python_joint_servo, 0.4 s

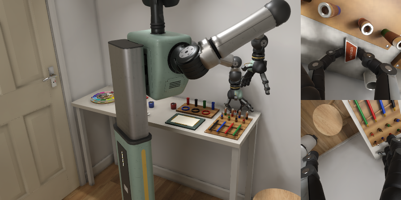R joints 125 28 -124 106 -66 24 74, 523 -157 274, 0 0 -100, 0 100 0, 126, tips 0 -75 145, 23 74 147, 0 74 147, -23 74 147. L joints 78 10 -103 52 -69 0 89, 635 93 22, 2 -3 -100, -72 70 -4, 22, tips 0 21 145, 23 -102 129, 0 -19 146, -23 -102 129. Torso joints 767. Base. Camera -577 -1132 797, 42 83 -38, 88 -47 -6
right.servo_j([2.177, 0.487, -2.160, 1.852, -1.151, 0.426, 1.298])
right.gripper.move(0.126)
right.move_thumb(0.000, -0.075, 0.145)
right.move_index(0.023, 0.074, 0.147)
right.move_middle(0.000, 0.074, 0.147)
right.move_ring(-0.023, 0.074, 0.147)
left.servo_j([1.367, 0.169, -1.791, 0.906, -1.205, 0.000, 1.559])
left.gripper.move(0.022)
left.move_thumb(0.000, 0.021, 0.145)
left.move_index(0.023, -0.102, 0.129)
left.move_middle(0.000, -0.019, 0.146)
left.move_ring(-0.023, -0.102, 0.129)
torso.move(0.767)
base.move(0.000, 0.000, 0.000)

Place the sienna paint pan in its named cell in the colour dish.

left.servo_j([1.378, 0.176, -1.783, 0.924, -1.218, -0.003, 1.567])
left.gripper.move(0.005)
left.move_thumb(0.000, 0.016, 0.143)
left.move_index(0.023, -0.099, 0.132)
left.move_middle(0.000, -0.011, 0.144)
left.move_ring(-0.023, -0.099, 0.132)
